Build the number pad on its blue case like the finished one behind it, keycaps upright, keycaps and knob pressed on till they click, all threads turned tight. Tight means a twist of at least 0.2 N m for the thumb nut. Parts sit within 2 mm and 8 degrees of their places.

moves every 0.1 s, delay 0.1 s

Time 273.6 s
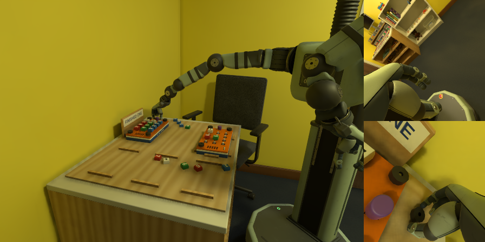C520 R461602549500600500417500555020t513517605i513562605m505536563r492534556e543518518 L606571364501600500400501504035t512485604i520437605m506437605r491466556e619473361

hold
hold
R502498499
R503497498
hold
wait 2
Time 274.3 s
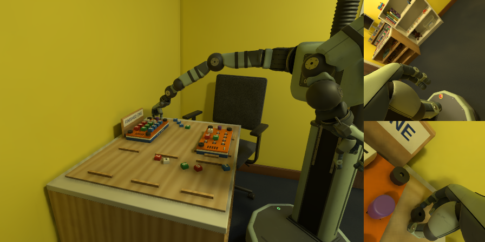C520 R461601548500600500417500555020t513517605i513562605m505536563r492534556e543517519 L606571364501600500400501504035t512485604i520437605m506437605r491466556e619473361

R502498500501499500500t500502500i500499500
R502498501t500506500i500495500
hold
Rt500505500i500495500
Rt500504500i500495500
Rt500504500i500495500
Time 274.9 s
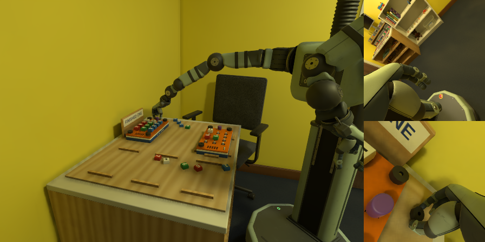C520 R461601549500600501416500554012t513522605i513558606m505536562r492534556e543517519 L606571364501600500400501504035t512485604i520437605m506437605r491466556e619473361

Rt500502499i500497499
Rt501508498i501492498m500500498r500500498
Rt501513496i502487496m500500497
R502496499t501514496i502487496r500500497
R502480498t501515496i502486496m500500497
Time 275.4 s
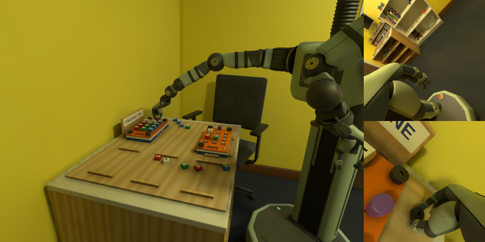C520 R461601549500600501416500554010t513523604i513555605m505537561r492534554e543517519 L606571364501600500400501504035t512485604i520437605m506437605r491466556e619473361

R504464495500498500500m500500497r500500498
R513461483500488500500r500500498
R523468470500478500500t501514496m500500497r500500498
R530479460500469500500e519457521
R535491452500462499500i501485495m500500497r500500498
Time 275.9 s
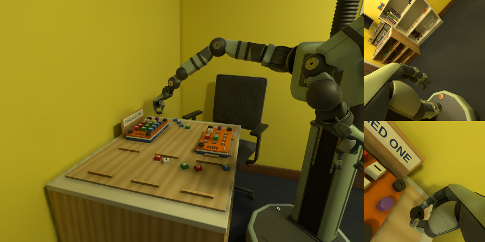C520 R467587542500600501408499539009t513524604i514555606m505537557r492534551e547497524 L606571364501600500400501504035t512485604i520437605m506437605r491466556e619473361

R538499449500456499500
R537502449499451499500
R536502451499449499500m500501499r500501498
R535501453499449499500
R534501454499449499500
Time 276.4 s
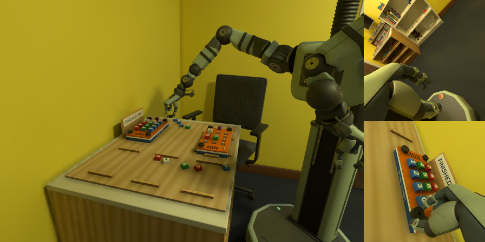C520 R486586516500600501409500459009t513524604i512555605m505537554r492534549e554485531 L606571364501600500400501504035t512485604i520437605m506437605r491466556e619473361

R533501455500449499500
R532501457500449499500r500501499e488506482
R532501456499449499500
R532502457499449499500
R533502456500449499500
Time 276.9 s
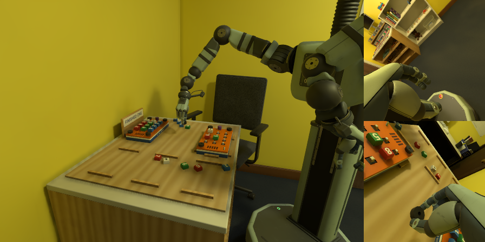C520 R503587492500600500480500402009t513524604i512555605m505538553r492536547e549486523 L606571364501600500400501504035t512485604i520437605m506437605r491466556e619473361

R534502455500450499500
R535501454500450499500
R537501452499450499500
R538501451499451499500
R539502449499454499500
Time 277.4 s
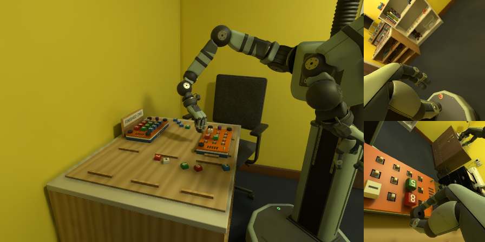C520 R521588468500600501568501427009t513524604i512555605m505538553r492536547e544488496 L606571364501600500400501504035t512485604i520437605m506437605r491466556e619473361

R539502449500458500500
R536501455500466500500
R531500462499475500500
R520500476499486499500
R508500492500495500500
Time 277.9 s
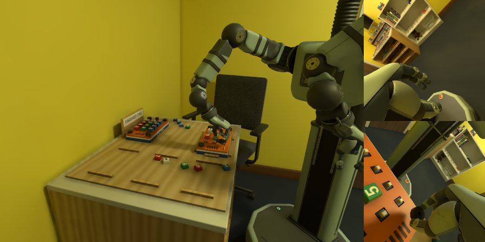C520 R540589443500600501599500490009t513524604i512555605m505538553r492536547e551490465 L606571363501600500400501504035t512485604i520437605m506437605r491466556e619473361

R501500500
hold
hold
hold
hold
R500500501
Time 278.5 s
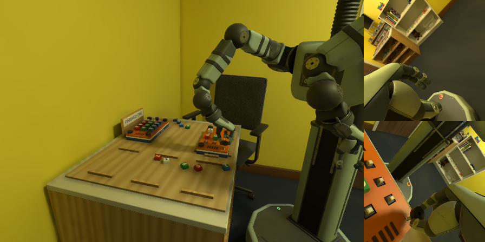C520 R541589441500600501600500494009t513524604i512555605m505538553r492536547e552490462 L606571364501600500400501504035t512485604i520437605m506437605r491466556e619473361

hold
R500500501
hold
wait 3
R500500500500500501500
R500501500
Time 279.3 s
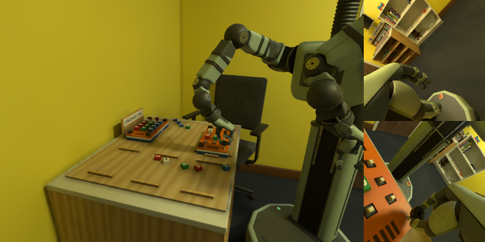C520 R541589441500600501600500494009t513524604i512555605m505538553r492536547e552490463 L606571364501600500400501504035t512485604i520437605m506437605r491466556e619473361

R500502500t500514496
R501503501
R501504501
R501504501
R501505500
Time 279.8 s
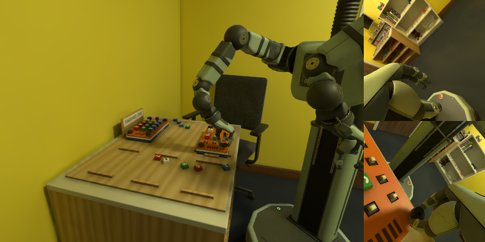C520 R541591441499600501600501494009t512524604i512555605m505538553r492536547e552491462 L606571364501600500400501504035t512485604i520437605m506437605r491466556e619473361

R501505500
R501504501
hold
R501499501
hold
hold
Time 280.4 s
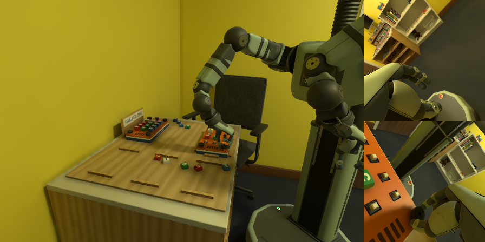C520 R541593441499600501600501494009t512524604i512555605m505538553r492536547e551493462 L606571364501600500400501504035t512485604i520437605m506437605r491466556e619473361

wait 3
R501500500500515500500
R501499500500530500500
R501499501500536500500
R501499501500537500500
R501499500500537500500
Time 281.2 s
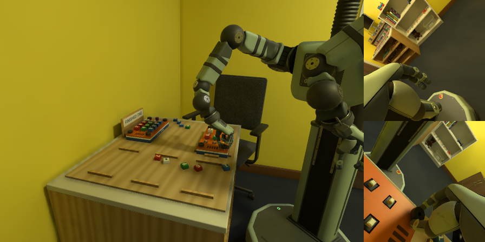C520 R541593441499600501592501460010t511524604i512555605m505538553r492536547e549490469 L606571364501600500400501504035t512485604i520437605m506437605r491466556e619473361

R500499500501536500500
R500499500501536500500
R501499500500534500500
R501499500500521501500
Rt503514496
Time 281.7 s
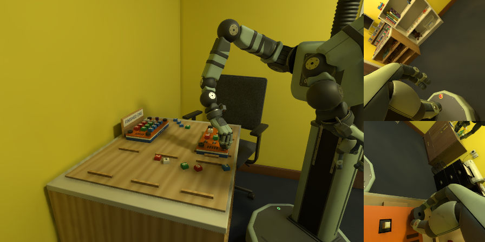C520 R541593441501600501546501411010t511524604i513555605m505538553r492536547e547484480 L606571364501600500400501504035t512485604i520437605m506437605r491466556e619473361

hold
hold
R495499509t501507498i501493498
R490499516500499500500t499500500i500501500
R484500510
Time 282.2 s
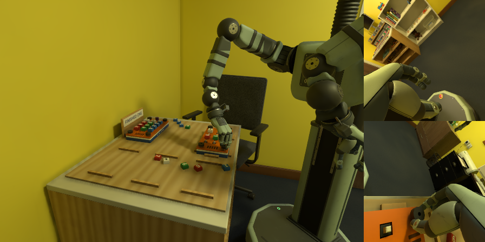C520 R540593441500600501541501409009t512525604i512557606m505538553r492536547e547484481 L606571363501600500400501504035t512485604i520437605m506437605r491466556e619473361

R482501498t499495501i501493499
R492501488500500500500t500496500i501493499
R506500482499500500500t500496500i501500500m500500502r500499502
R519499484t501496500i500502500m500499505r500499504
R526498490i500502500m500500505r500498505
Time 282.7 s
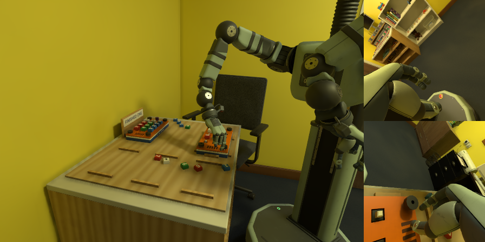C520 R536593439501600501541500409013t511522604i512557605m505537554r492536547e547486480 L606571364501600500400501505035t512485604i520437605m506437605r491466556e619473361

R525498502t502498500m500500505r500499505
R522499511m500500502r500499504
R514499519499499499500t511506500m500500502
R501499520t513510500r500500501
R485500516t506506500m500500502
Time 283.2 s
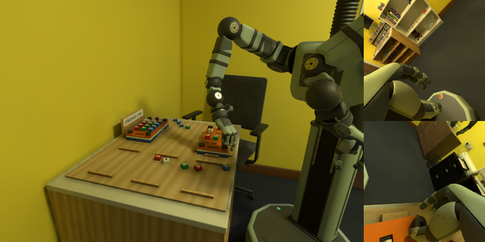C520 R545593440500600500541500409021t510515604i513560605m505537560r492534554e548482479 L606571364501600500400501504035t512485604i520437605m506437605r491466556e619473361

R475500509t500501500r500500501
R474501499t498499500
R476501491i499493499m500500501
R490501486i500489499
R506499482
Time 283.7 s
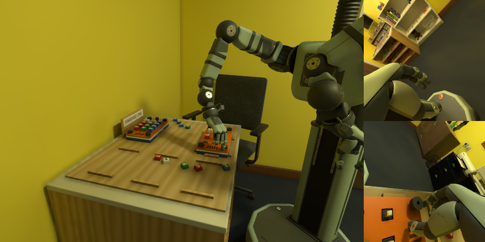C520 R535593442500600500542500409017t513519604i512562605m505537562r492534555e546486482 L606571363501600500400501504035t512485604i520437605m506437605r491466556e619473361

R519498484i500499500
R527498490i500501500
R526499502
R522500511
R513500518t510507500
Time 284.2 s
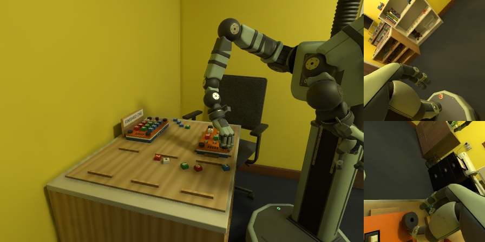C520 R542593437499600500542500409022t504513604i513559605m505537562r492534555e548484478 L606571363501600500400501504035t512485604i520437605m506437605r491466556e619473361

R500499520t511511500
R485499517t504506500
R476500509t500501500
R474501499t498499500
R475501491
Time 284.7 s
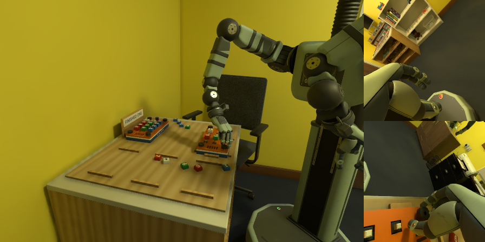C520 R541593444501600499542499409018t514520604i513565606m505537562r492534555e547484483 L607571364500600500400500504035t512485604i520437605m506437605r491466556e619473361

R490501486i500489499
R506499481i500495500
R519499484i500499500
R527498490i500501500
R526499502e503494499
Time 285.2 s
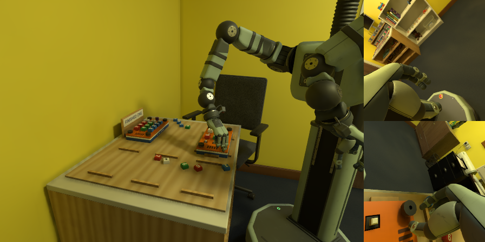C520 R538593437500600500542500409016t513519604i513558605m505537562r492534555e547486479 L606571364501600500400501504035t512485604i520437605m506437605r491466556e619473361

R522499511
R513499519t510507500
R501499520t512511500
R485500516t505506500
R475501509t500501500
